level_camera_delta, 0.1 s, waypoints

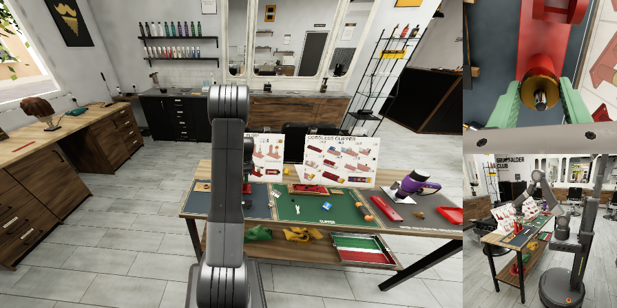R 74 611 633, 0 100 0, -14 0 99, 41. Base. Camera 1551, 0 57 82, 100 0 0

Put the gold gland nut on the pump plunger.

R500501501500589500487 B500500500
